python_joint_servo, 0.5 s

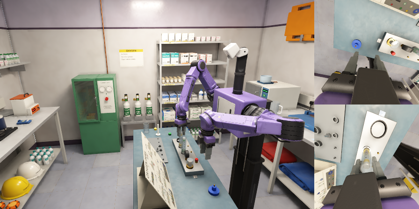R joints 151 0 24 123 -11 -37 118, 398 -113 147, 0 0 -100, -94 -35 0, 33. L joints 132 69 52 128 -47 -100 84, 401 260 213, 1 0 -100, 0 -100 0, 48. Torso joints 828. Base. Camera 850 1047 792, -22 -92 -32, -97 23 -1
right.servo_j([2.635, -0.005, 0.415, 2.138, -0.194, -0.649, 2.053])
right.gripper.move(0.033)
left.servo_j([2.307, 1.207, 0.909, 2.226, -0.822, -1.742, 1.459])
left.gripper.move(0.048)
torso.move(0.828)
base.move(0.000, 0.000, 0.000)

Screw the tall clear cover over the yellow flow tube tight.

right.servo_j([2.644, -0.017, 0.416, 2.139, -0.185, -0.651, 2.069])
right.gripper.move(0.044)
